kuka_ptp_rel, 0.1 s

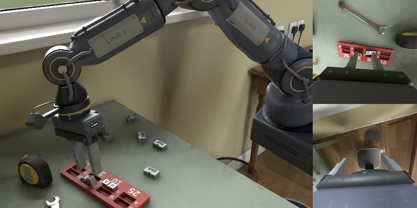R joints -41 37 -2 73 -14 84 42, 444 41 255, 0 0 -100, 0 -100 0, 110. L joints 66 34 -16 62 -4 71 -146, 151 726 69, -17 -6 -98, 93 33 -18, 41. Torso joints 463. Camera -365 880 474, 76 -48 -45, -54 -84 -1

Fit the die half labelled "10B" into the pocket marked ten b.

L: PTP_REL {A1 -1.10, A2 2.92, A3 -0.62, A4 -4.07, A5 -1.14, A6 3.54, A7 1.82}
